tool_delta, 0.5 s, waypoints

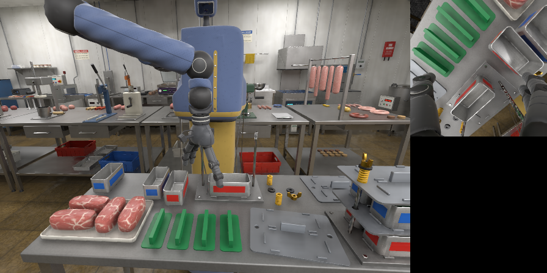R -19 350 663, -1 100 -1, -56 0 83, 152, tips 0 -102 171, 15 100 172, -15 101 172. Base. Camera 485, -1 31 95, 100 2 0

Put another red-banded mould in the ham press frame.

R548598523499499570500t500499500i500500500m500500500
